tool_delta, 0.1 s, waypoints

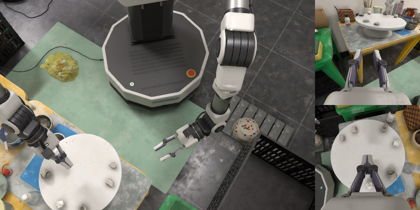R -293 926 153, 46 77 -44, -69 0 -72, 0. L 8 1014 204, -85 21 -47, -49 0 87, 31. Camera 1073, 0 93 36, 100 1 0

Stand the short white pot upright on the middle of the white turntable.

R505500517500500499500 L500500501500500501500
